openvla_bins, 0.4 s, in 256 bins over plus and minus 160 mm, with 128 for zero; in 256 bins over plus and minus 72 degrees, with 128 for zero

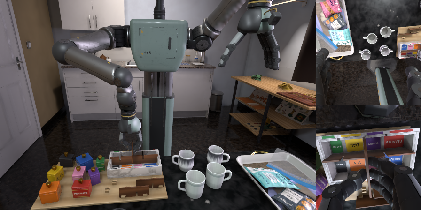R -112 184 783, 5 93 37, 99 -9 10, 0, tips 0 -9 145, 23 7 147, 0 7 147, -23 8 147. L 274 -129 548, -2 93 36, -100 -4 3, 126, tips 0 76 145, 23 -74 147, 0 -74 147, -23 -74 147. Base. Camera 1322, 2 -93 -35

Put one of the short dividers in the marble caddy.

128 130 129 129 129 127 0 128 128 128 128 128 128 128 128 128 128 128 128 128 128 128 128 128 128 255 128 128 128 128 128 128 128 128 128 128 128 128 128 128 128
